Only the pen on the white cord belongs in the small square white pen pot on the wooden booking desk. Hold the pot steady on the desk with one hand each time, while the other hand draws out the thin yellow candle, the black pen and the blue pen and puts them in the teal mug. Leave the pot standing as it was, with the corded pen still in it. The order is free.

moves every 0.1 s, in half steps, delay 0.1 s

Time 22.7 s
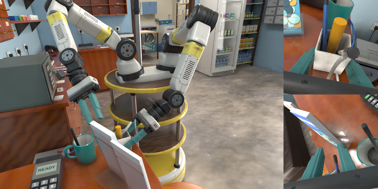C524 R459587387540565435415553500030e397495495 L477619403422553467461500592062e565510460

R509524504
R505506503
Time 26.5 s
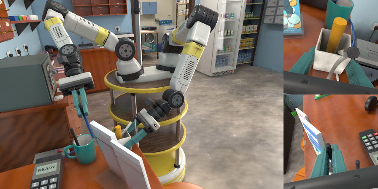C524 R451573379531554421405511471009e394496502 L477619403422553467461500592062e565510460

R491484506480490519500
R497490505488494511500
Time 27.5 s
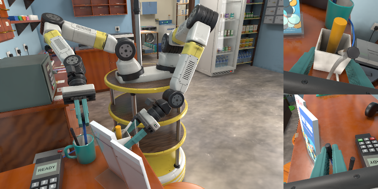C524 R451586379527553420407493464009e387511499 L477619403422553467461500592062e565510460

R501550504
R499534504502500501517
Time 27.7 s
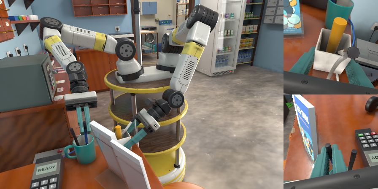C524 R451591379526554420407493465009e386514497 L477619403422553467461500592062e565510460

R499518504
hold
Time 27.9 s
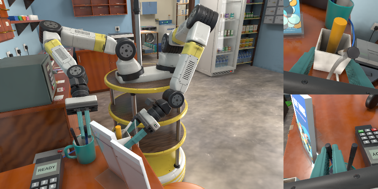C524 R450595379526554420407493464009e385517496 L477619403422553467461500592062e565510460

hold
hold
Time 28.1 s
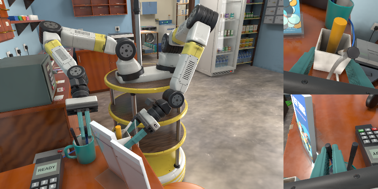C524 R450595379526554420407493464013e385518496 L477619403422553467461500592062e565510460

hold
hold
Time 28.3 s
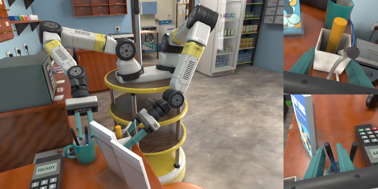C524 R450595379526555420407493464026e385518496 L477619403422553467461500592062e565510460

hold
R497478513
R492458527500500500514
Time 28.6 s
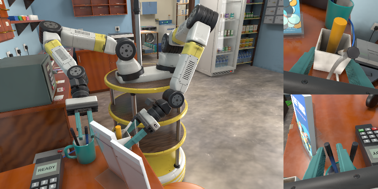C524 R450594380526555420407493464026e385516497 L477619403422553467461500592062e565510460

R492446541
R496444550502498500500
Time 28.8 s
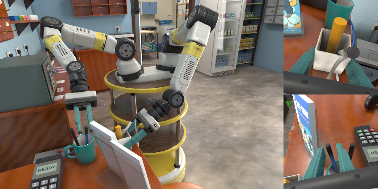C524 R449588384526555420407493465032e386510502 L477619403422553467461500592062e565510460

R508458556504494499500
R523474558504492499500
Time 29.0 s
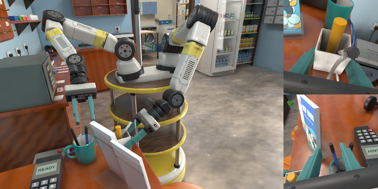C524 R450583390528556422407494463040e388502508 L477619403422553467461500592062e565510460

R549488562508490500500
R570498565512488499500
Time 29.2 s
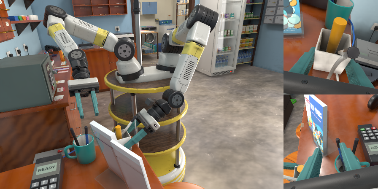C524 R453582395530557423408495460040e389501510 L477619403422553467461500592062e565510460

R579516552512486499500
R577534534510486499500
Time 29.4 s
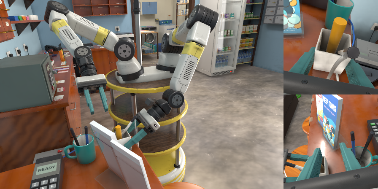C524 R461582401533560428410497456040e392495511 L477619403422553467461500592062e565510460

R559540514508490500500
R540536502506496500500
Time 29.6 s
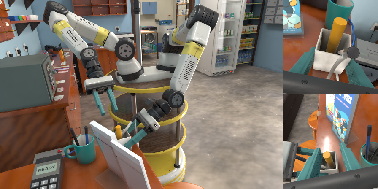C524 R470588404537563432413499451040e392498503 L477619403422553467461500592062e565510460

R520520499
hold
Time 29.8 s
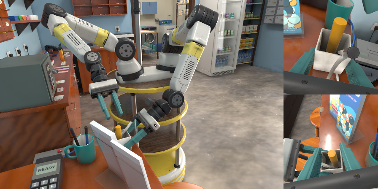C524 R472591403538564433413499451040e392499500 L477619403422553467461500592062e565510460

hold
hold
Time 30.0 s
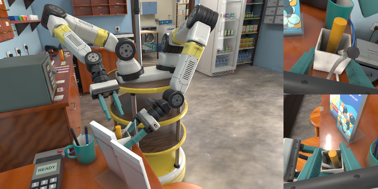C524 R473591403537564433413499451040e392500499 L477619403422553467461500592062e565510460

R503514497
R506530492
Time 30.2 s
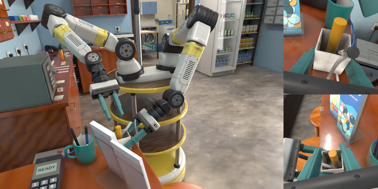C524 R473591403537564433413499451040e392500499 L477619403422553467461500592062e565510460

R508538490e492542467
R508536490e492542467
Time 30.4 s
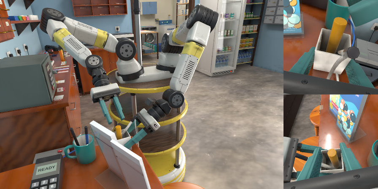C524 R473595402538564433413500451040e391504497 L477619403422553467461500592062e565510460

R507536488e493546471
R508532490
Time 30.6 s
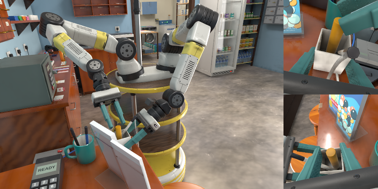C524 R474601400538564433413500451040e389511492 L477619403422553467461500592062e565510460

R505518497
hold
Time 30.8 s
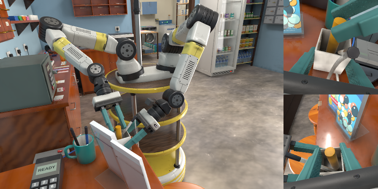C524 R475603399538564433413500451040e389513491 L477619403422553467461500592062e565510460

hold
R500498502500500498476
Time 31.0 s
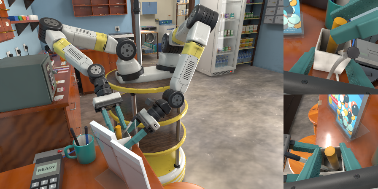C524 R475603399537564433413500451040e389514490 L477619403422553467461500592062e565510460

hold
R500498502500500500500
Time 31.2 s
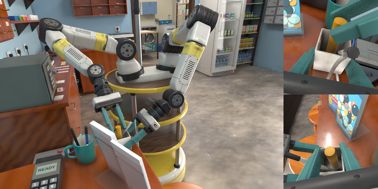C524 R475603399538564433413500451040e388515491 L477619403422553467461500592062e565510460

hold
hold
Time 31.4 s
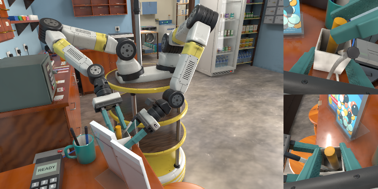C524 R475603399538564433413500451039e388515490 L477619403422553467461500592062e565510460

hold
hold
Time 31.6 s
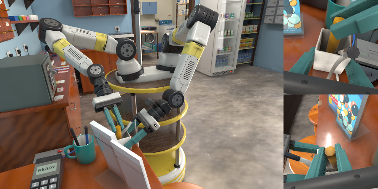C524 R475603399538564433413500451021e388515490 L477619403422553467461500592062e565510460

hold
R500498502500500500494
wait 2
R502476501
R502454501
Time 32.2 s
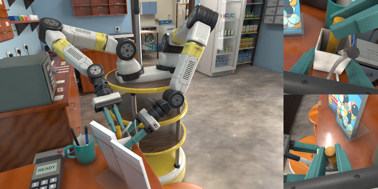C524 R475603399538564433413500451021e389513491 L477619403422553467461500592062e565510460

R503442503
R502436501
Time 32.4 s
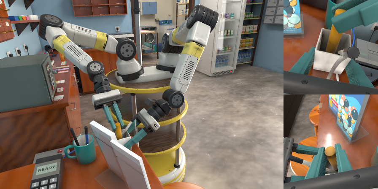C524 R475599399538564433413500451021e390509492 L477619403422553467461500592062e565510460

R500432502
R496434501
